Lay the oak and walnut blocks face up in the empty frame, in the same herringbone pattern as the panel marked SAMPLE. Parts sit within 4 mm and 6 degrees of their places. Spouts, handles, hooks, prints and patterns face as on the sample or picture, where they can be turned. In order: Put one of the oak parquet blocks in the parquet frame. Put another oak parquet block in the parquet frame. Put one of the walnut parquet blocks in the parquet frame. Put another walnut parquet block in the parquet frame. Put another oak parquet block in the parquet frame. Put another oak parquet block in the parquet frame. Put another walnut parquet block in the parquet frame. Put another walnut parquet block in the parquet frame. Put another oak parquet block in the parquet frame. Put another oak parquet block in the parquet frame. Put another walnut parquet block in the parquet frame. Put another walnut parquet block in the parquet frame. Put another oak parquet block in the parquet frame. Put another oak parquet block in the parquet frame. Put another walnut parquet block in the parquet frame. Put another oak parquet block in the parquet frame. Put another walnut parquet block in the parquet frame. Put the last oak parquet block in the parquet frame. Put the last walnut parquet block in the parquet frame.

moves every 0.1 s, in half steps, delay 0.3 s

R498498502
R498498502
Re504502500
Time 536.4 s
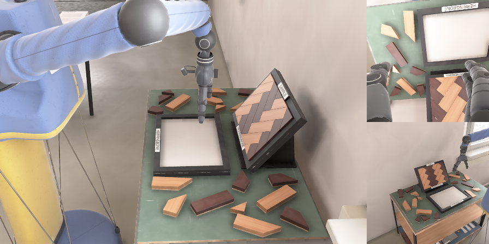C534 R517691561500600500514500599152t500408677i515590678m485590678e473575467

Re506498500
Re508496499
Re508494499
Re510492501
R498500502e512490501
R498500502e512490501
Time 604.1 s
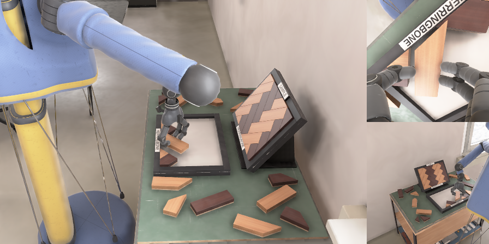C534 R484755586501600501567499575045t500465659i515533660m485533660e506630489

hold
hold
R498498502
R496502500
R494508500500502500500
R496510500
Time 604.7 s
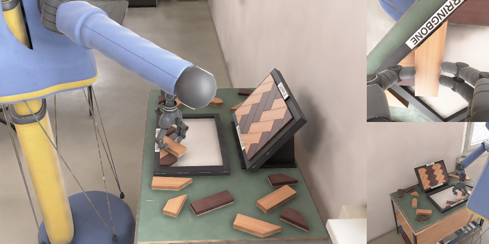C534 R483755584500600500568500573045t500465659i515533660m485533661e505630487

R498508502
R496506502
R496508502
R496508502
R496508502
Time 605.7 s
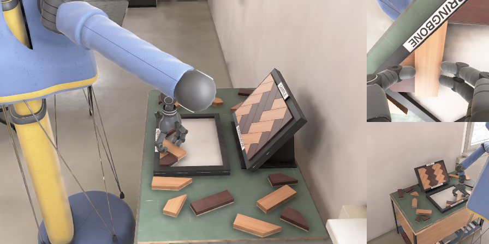C534 R483761584500600500569500572045t500465659i515533660m485533661e504633488

R498496502
hold
hold
R496498500
hold
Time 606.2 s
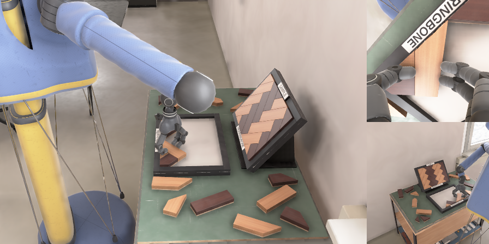C534 R483762584500600500569500572045t500466658i515533661m485533661e504634488

hold
R496496500
Rt500508496i500492497m500492497
Rt500503499i500497499m500497499
R498494500t500499501i500501500m500501500
R498484500
R498472502
R503460514t500500499i500502500m500502500
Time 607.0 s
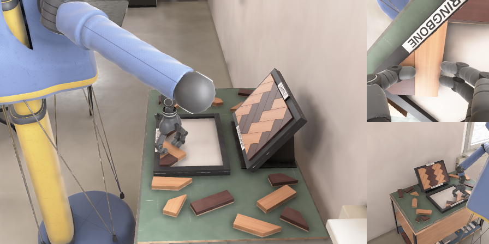C534 R483762584500600500569500572045t500465659i515533661m485533661e504634488

R511454531500498500500
R525464564500496500500t500500499i500501499m500501499
R538482593500494500500t500499500e555500588
R545496613498494500500
R548500619498494500500
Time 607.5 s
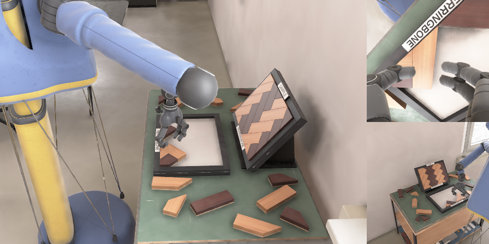C534 R487753593500600501568499574047t500465658i515535660m485535660e509631493

R548500621500494500500
R548500617502492500500e539508605
R548500619502492498500e537502605
R548500619500492498500
R548502621500492498500e529494612
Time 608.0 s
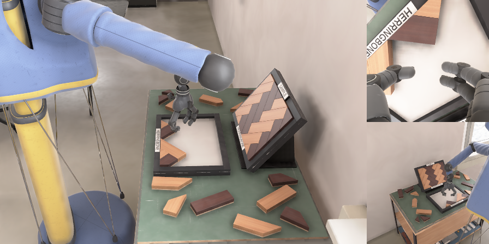C534 R499754621499600500564501577048t500464658i515535660m485535660e523633524

R548502621502492498500e529470614
R550502618502492498500e521476615
R550500618502492500500e513490605
R548500617502492500500
R548500617502492498500
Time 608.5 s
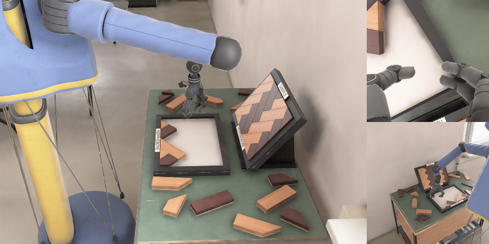C534 R513755653500600499558500582048t500464658i515535660m485535660e532630556

R548502617500492498500
R548502619500494498500
R545502613502494498500e487504607
R540502601e484502598
R533500582502496498500e484500580
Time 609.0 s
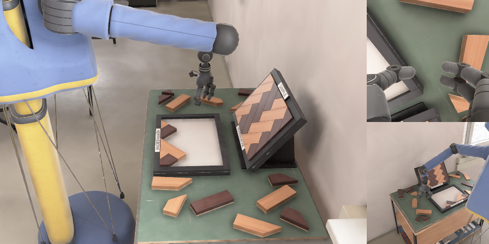C534 R527756684499600499552501586048t500464658i515535660m485535660e531631585

R525500564
R518500543
R508498525
R501498512
hold
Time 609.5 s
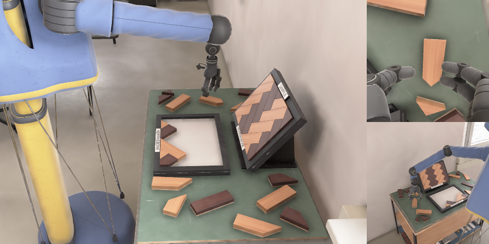C534 R536757704499600499549501587048t500464658i515535660m485535660e527630605

hold
hold
R498510500
R498526500
R498540498
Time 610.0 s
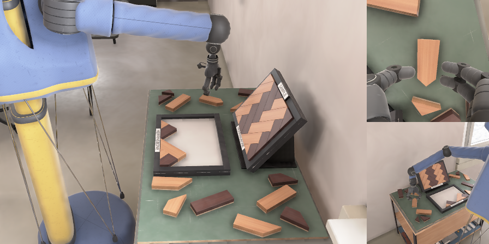C534 R536757706500600500549500587048t500464658i515535660m485535660e527631607

R498544500
R498536500
R498522500
R498508500
hold
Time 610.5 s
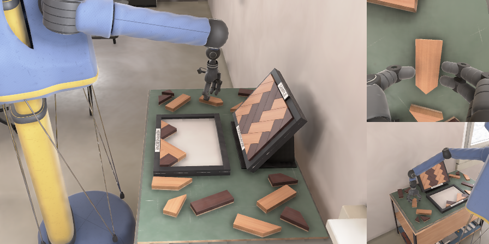C534 R536768705500600500549500587048t500464658i515535660m485535660e525637608

hold
Rt500504500i500495500m500495500
hold
Rt500504500m500495500
Rt500501500i500499499m500499499
Rt500505498i500496498m500495498
Rt500509497i500492497m500492497
Rt500511496i500491497m500491497
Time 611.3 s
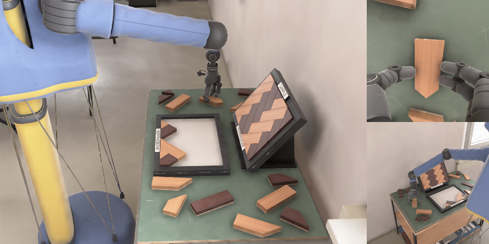C534 R536768705500600500549500587045t500465659i515533660m485533660e525638608

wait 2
R496484500
R496466500e506478500
R498442500500494500500
R498428496500486500500
R487432485500472500500
R474448472500460500500
R458470453500444500500e515464465
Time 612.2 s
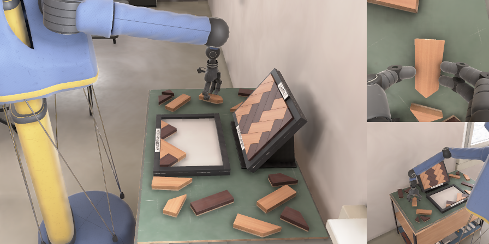C534 R536760705500600500546500589045t500465659i515533660m485533660e527631606

R449484438498430500500e516462453
R442494434498420500500e514466453
R444500434498416500500e511474459
R447502438498414500500e509474461
R447504440498412502500e507476467
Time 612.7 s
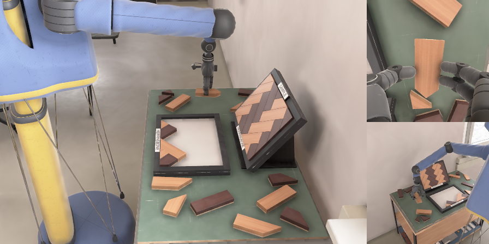C534 R525751692501600500492500600045t500465659i515533660m485533660e532620595

R449504442498412502500e507472467
R453502444500412500500e506468473
R451502442500412500500
R451502442498414500500
R449502440498412500500
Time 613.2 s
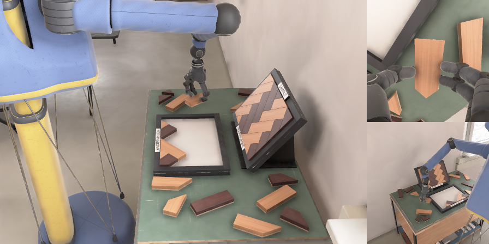C534 R513752677501600500427500569045t500465659i515533660m485533660e534612586

R449502442498412500500e504474478
R447502438498414502500e504472478
R445504436498416500500e504486474
R442504434500420500500e502520448
R444502434500426500500e500526446
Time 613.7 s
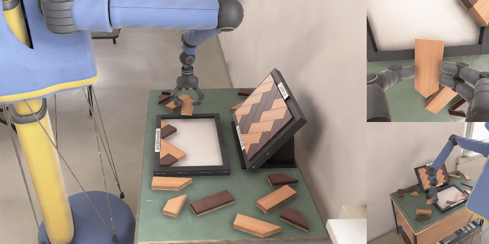C534 R500753662501600500400501495045t500465659i515533660m485533660e535605580

R451502440498442500500
R458502451498456500500e499518464
R469498468498472502500e499526458
R478500480498484502500e497534462
R489500491e498522478
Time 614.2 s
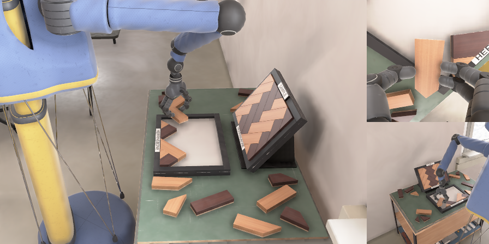C534 R486755644501600500426501433045t500465659i515533660m485533660e535608569

Re499508490
hold
Rt500511494
R498498500
R500502500
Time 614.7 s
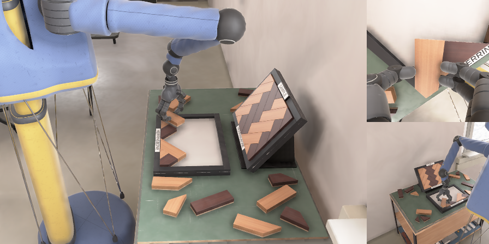C534 R483755641500600500431500428045t500465659i515533660m485533660e535613565

R502506502
R502508502
R500508502
R498508502
R496508502502500498500
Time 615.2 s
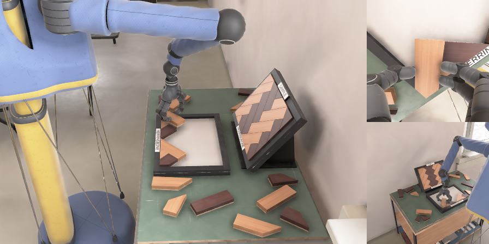C534 R484756641500600499431499428045t500465659i515533660m485533660e534614565

R496508502
R496508500
R496508500
R496508500
R496508502
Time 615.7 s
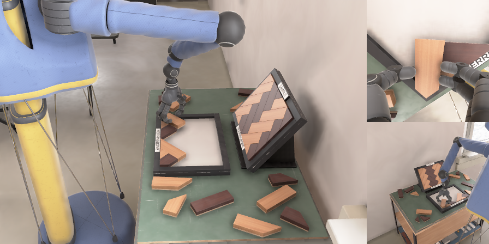C534 R484759641500600500431501428045t500465659i515533660m485533660e534616565

R496508502
R498508500
R498506500e500502498
R498498500e500500494
Re499504490
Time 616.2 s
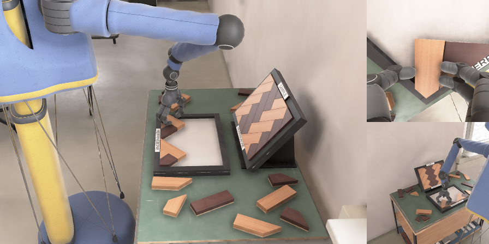C534 R483762641500600500431500428045t500465659i515533660m485533660e534619565

R498498500
hold
hold
hold
hold
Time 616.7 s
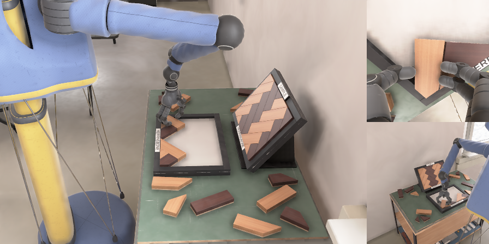C534 R484762641500600500431500428045t500465659i515533660m485533660e534619565

R494498500
R490498501t500508497i500493498m500493498
Rt500503499i500498499m500498499
R496496500t500500501i500501500m500501500
R498484500
R498470498
R507458487t500500499i500501500m500501500
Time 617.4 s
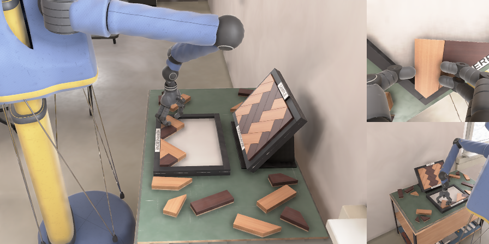C534 R483762641500600500431500428045t500465659i515533660m485533660e534619566

R518454470t500499499i500501500m500501500
R535464441500498500500
R553482413e487468385
R566494396498498502500e481470363
R567498392498498500500e473476364
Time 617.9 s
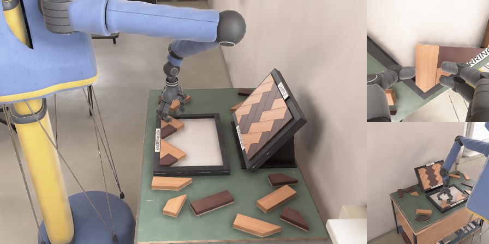C534 R487753634501600500431501427047t500465659i515534660m485534660e534611555

R569498392500496500500e463478361
R567500392e457478367
R569498392500498498500
R567500392498496498500
R567500392498496500500
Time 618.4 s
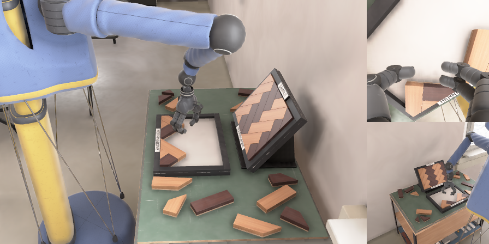C534 R507753603500600501433500426047t500464659i515534660m485534660e526604520

R569500392500496500500e446484402
R568500394e444496406
R566498398500496498500
R566498396
R570498394498496498500
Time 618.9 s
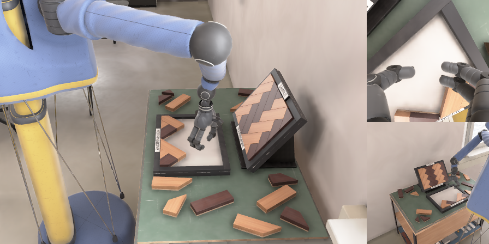C534 R524754577499600501436500424047t500464659i515534660m485534660e512601492

R572500394498496498500
R576500398
R578500399500496498500
R582498401
R585500405498496498500
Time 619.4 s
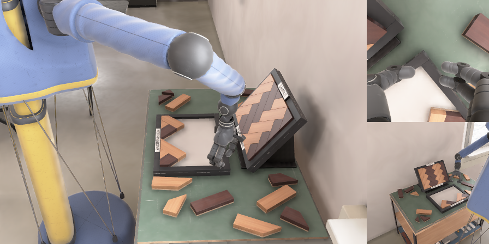C534 R543755548500600500438500421047t500464659i515534660m485534660e499601475

R587500409
R589500410498496498500
R591500410
R591502412500498498500
R591502414500498498500e516546519
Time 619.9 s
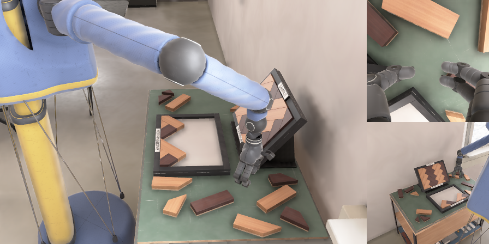C534 R566756522500600500441500419047t500464659i515534660m485534660e496602472

R588500419498498498500e522544528
R576502422498498498500
R567498438
R550498450
R533498467
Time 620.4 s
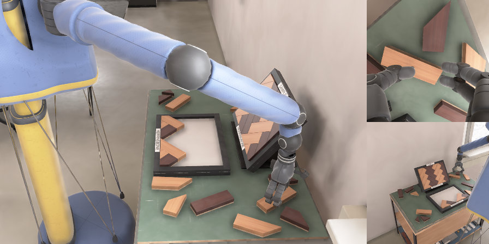C534 R592757497499600501443500418047t500464659i515534660m485534660e501609478

R518498480
R507496491
hold
hold
hold
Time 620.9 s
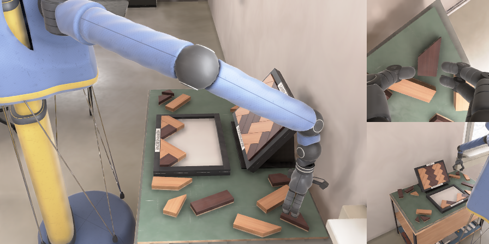C534 R599757490500600500443500418047t500464659i515534660m485534660e505611483

hold
hold
hold
R496494502
hold
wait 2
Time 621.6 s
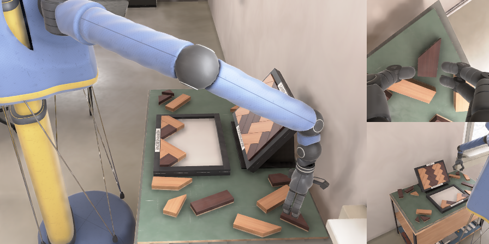C534 R599757491500600500443500418047t500464659i515534660m485534660e505611483

R498504502
R498512502
R496526500
R496536500500502500500
R496536500
R498528500
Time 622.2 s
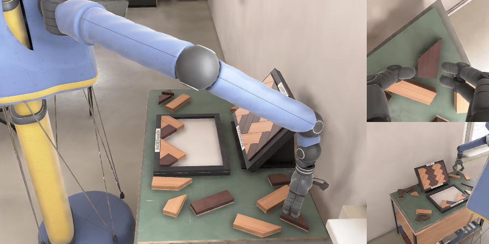C534 R599760491500600500443500418047t500464659i515534660m485534660e506613484

R496518500
R498508502
R496502502
hold
R498496500
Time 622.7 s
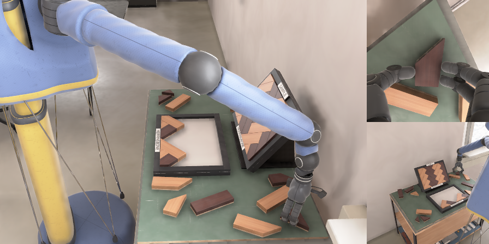C534 R599768490500600500443500418047t500464659i515534660m485534660e507618487

Rt500504500i500496500m500496500
Ri500495500m500495500
Rt500504500i500495500m500495500
Rt500501499i500498499m500498499
Rt500503499
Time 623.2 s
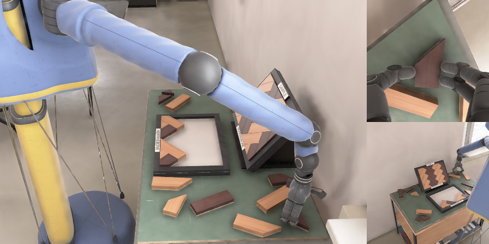C534 R599768490500600500443500418045t500465659i515533660m485533660e507618487

Rt500503498i500498498m500498498
Rt500505498i500497499m500497499
Ri500496499m500496499
Rt500505498i500495499m500495499
R496494500t500506498
R496482502t500507497
R498464502i500494498m500494498
R498438502500502500500
R492422503500506500500
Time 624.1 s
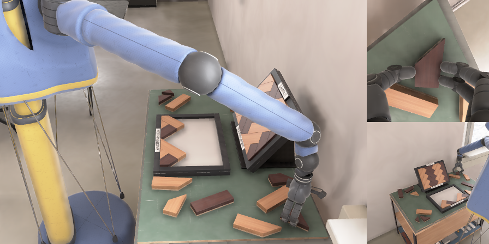C534 R599767490500600500443500418045t500465659i515533660m485533660e507617486

R473426516500514500500t500509496i500493497m500493497
R451444534500520500500
R424468554500530502500
R403488570500540502500t500510496i500492497m500492497
R394500577500546502500
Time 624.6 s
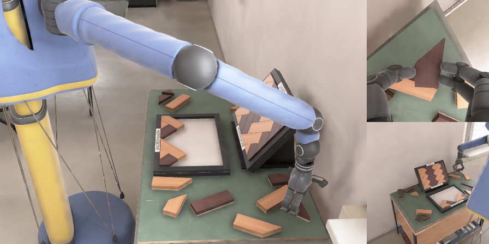C534 R596753493501600500437500422045t500465659i515533660m485533660e500608477

R394502577502550502500t500511495i500491497m500491497
R394502577502554502500
R394504577502556502500e478506480
R394504577502558502500
R396504577502560502500
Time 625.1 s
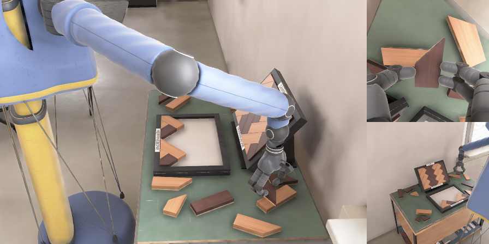C534 R568751513501600499410501457045t500465659i515533660m485533660e488609465

R394504575502560502500
R396504577502558502500
R394506577500558502500e502508502
R394504577500556502500e511508511
R394504579502554502500
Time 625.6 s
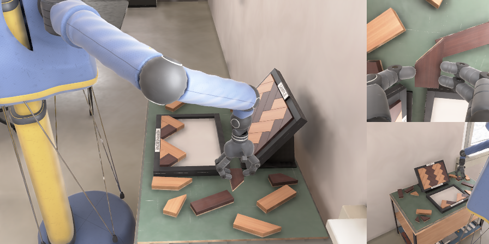C534 R541753533501600500401501510045t500465659i515533660m485533660e483611460

R394504577502550502500
R398502575502544502500
R405502568502538502500
R419502559500528502500e526514524
R435502545500520502500e524510524
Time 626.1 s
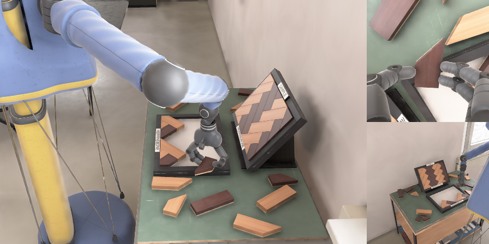C534 R516754552501600500414501551045t500465659i515533660m485533660e486615464

R456500532500512502500
R471498518500508502500
R487496509
hold
R498498502
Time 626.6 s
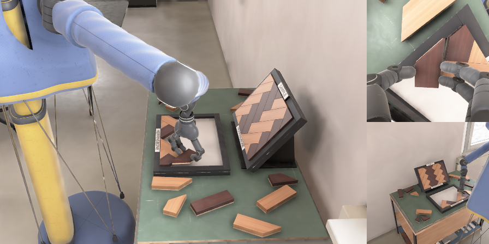C534 R499755564501600499427501568045t500465659i515533660m485533660e492618470

hold
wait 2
R498498502
R496504502
R494508502
R496508502
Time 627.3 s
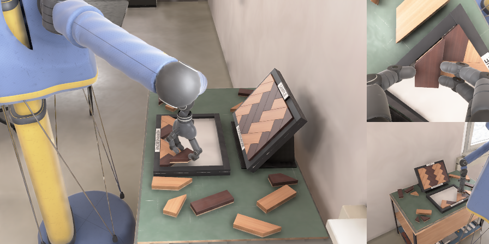C534 R498755565500600500427500569045t500465659i515533660m485533660e493618470

R496508502
R496508500
R496508500
R496508500
R496508502
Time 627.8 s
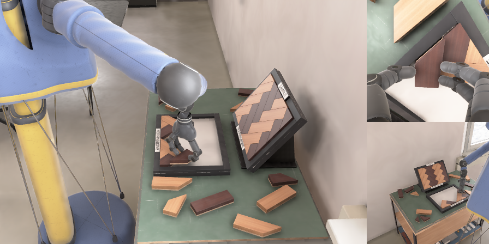C534 R498758565500600500427500569045t500465659i515533660m485533660e493620471

R496508502
R496508502
R496508500
R496508500
R496506500
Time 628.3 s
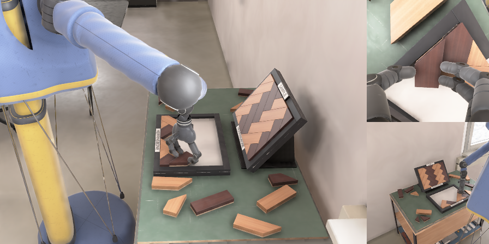C534 R498761565500600500427500569045t500465659i515533660m485533660e494621472

R498504502
R498496502
hold
hold
hold
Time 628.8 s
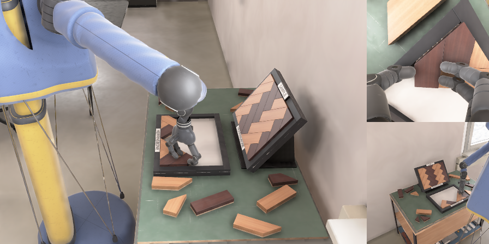C534 R497762565500600500427500569045t500465659i515532660m485532660e494622472

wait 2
Rt500506498i500495499m500495499
Rt500500501i500499500m500499500
R498490500i500501500m500501500
R498476498
R505466486500502500500i500501500m500501500
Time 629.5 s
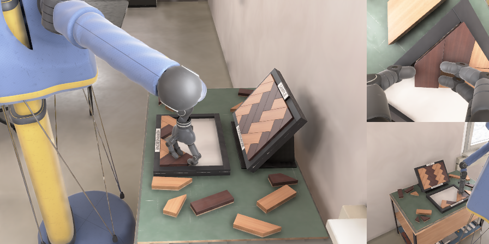C534 R497762565500600500427500569045t500465659i515532660m485532660e494622472

R517464461500506500500t500500499i500502500m500502500
R532472429500514500500
R548486400500520500500
R557498383500524500500t500499499
R560502377500528500500e423474440
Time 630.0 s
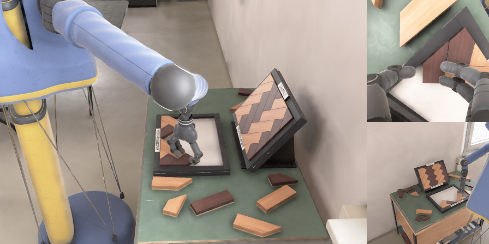C534 R501756557500600500431500572047t500465659i515534660m485534660e486617464

R558502379500528498500e434474453
R555502385500526498500
R550502400500522498500
R539500415498516498500
R527500438498510500500
